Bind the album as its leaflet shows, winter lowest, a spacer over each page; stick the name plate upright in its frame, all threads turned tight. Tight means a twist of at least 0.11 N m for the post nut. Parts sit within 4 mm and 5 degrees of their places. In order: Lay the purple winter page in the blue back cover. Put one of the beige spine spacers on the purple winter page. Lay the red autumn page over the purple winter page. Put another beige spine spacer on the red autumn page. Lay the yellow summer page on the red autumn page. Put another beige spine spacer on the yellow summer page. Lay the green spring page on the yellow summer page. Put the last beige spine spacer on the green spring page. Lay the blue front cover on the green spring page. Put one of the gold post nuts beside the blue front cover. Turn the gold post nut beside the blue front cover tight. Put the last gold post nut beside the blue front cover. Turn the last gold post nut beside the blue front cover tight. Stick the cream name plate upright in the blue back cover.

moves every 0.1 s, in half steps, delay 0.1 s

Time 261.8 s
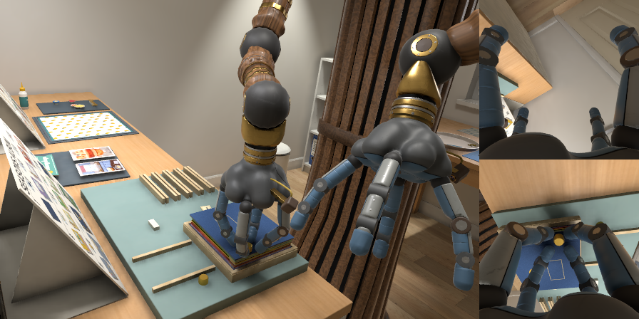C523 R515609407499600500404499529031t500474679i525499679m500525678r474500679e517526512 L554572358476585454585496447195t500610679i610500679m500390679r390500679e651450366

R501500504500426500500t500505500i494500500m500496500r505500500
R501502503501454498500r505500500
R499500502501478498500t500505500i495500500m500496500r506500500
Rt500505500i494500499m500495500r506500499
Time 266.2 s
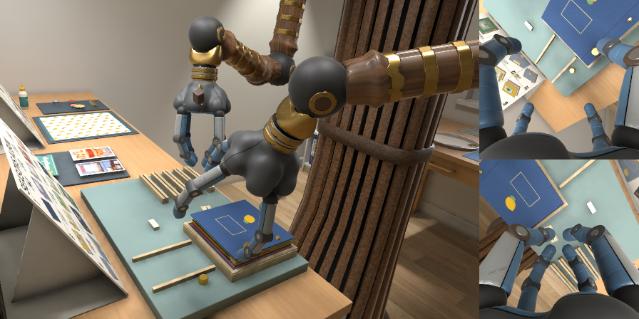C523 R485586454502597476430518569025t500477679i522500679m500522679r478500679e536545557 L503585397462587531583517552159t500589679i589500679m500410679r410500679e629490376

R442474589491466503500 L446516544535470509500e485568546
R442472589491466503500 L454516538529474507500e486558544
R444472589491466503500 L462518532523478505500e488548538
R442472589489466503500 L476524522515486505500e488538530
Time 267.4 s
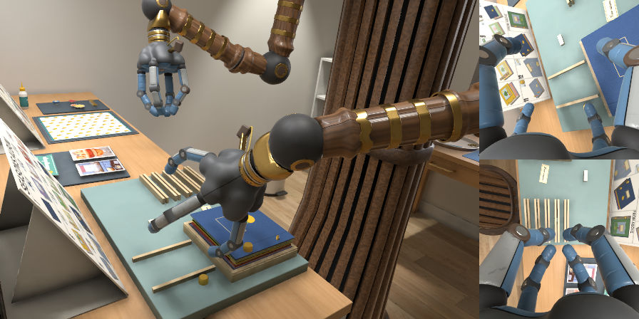C523 R455571499516591462403521510025t500477679i522500679m500522679r478500679e533545564 L487594409445571544563500578159t500589679i589500679m500410679r410500679e624510390

R494498513500498500500
R492496512498496499500
R490494511498496499500e481498513
R493494510497496501500e482498515
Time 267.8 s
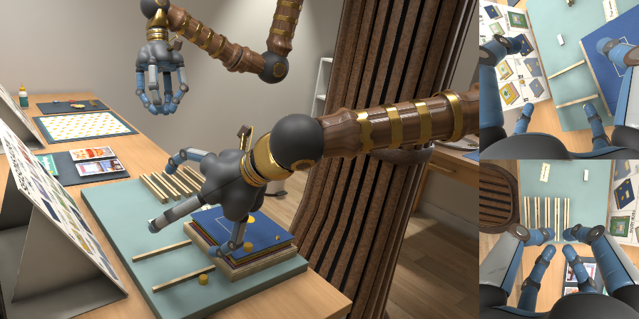C523 R454570501517591462403521508025t500477679i522500679m500522679r478500679e532545565 L487594409445571544563500578159t500589679i589500679m500410679r410500679e624510390

R494496511e484498518
R496498513498496499500e483498522
R499500516e484498522
R500500515500496500500e486498519
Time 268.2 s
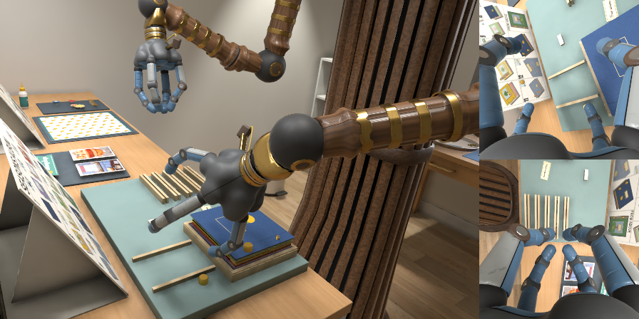C523 R453570502517591462402521506025t500477679i522500679m500522679r478500679e530545568 L487594409445571544563500578159t500589679i589500679m500410679r410500679e624510390

R496496511e485498514
R495496509498496499500e485496514
R495496509e485496514
R497496510498498499500e487498513
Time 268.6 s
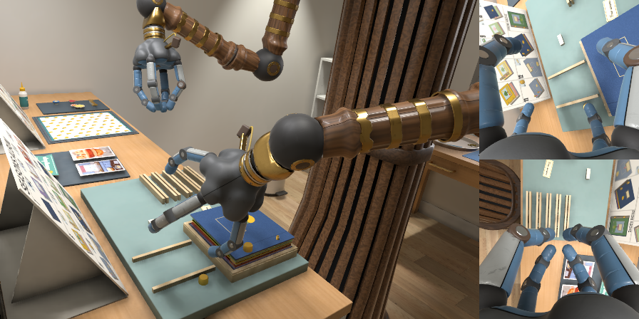C523 R452570504519590462402521503025t500477679i522500679m500522679r478500679e528545570 L487594409445571544563500578159t500589679i589500679m500410679r410500679e624510390

R496498511498498499500e487498513
R497498510e487498513
R497496510499496502500e487498513
R497496510e487498513
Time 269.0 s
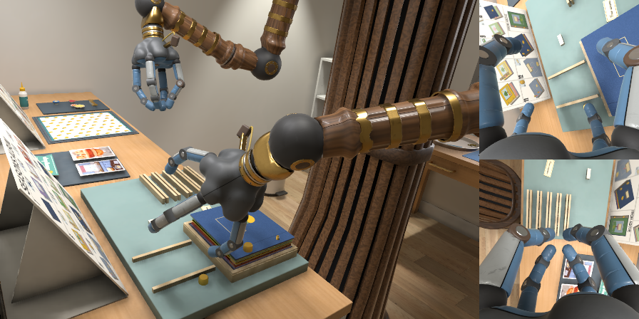C523 R451569506519590461402521501025t500477679i522500679m500522679r478500679e526544572 L487594409445571544563500578159t500589679i589500679m500410679r410500679e624510390

R497496510498498499500
R496498511498498499500
R486494525497490501500e471492533
R466482554493478502500e439480571
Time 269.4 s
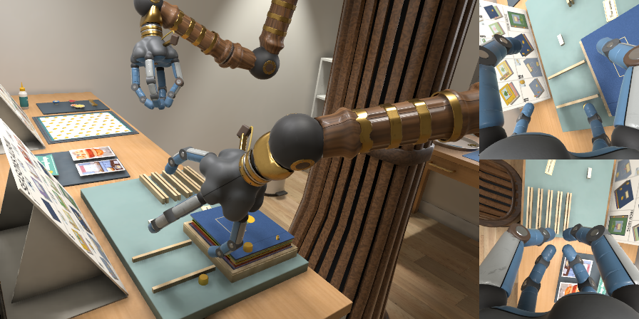C523 R450569507520590461402521499025t500477679i522500679m500522679r478500679e525544574 L487594409445571544563500578159t500589679i589500679m500410679r410500679e624510390

R449474580489472503500e421468596
R445474585489470503500e422462593
R453478573489472501500e434462575
R468482553492480499500e448464563 L501498503
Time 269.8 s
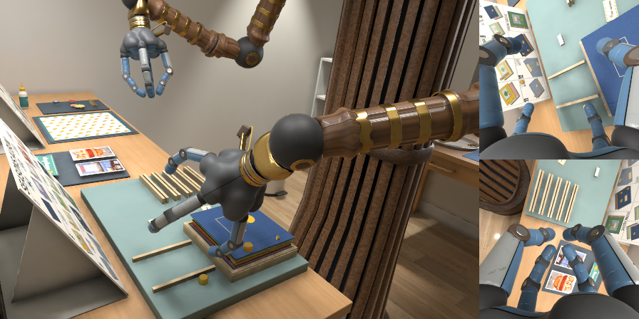C523 R439564523526588460404518476025t500477679i522500679m500522679r478500679e512539591 L487594409445571544563500578159t500589679i589500679m500410679r410500679e624510390

R481488532496488501500e464472547
R496494513e482486524
R501496503e492496506
hold
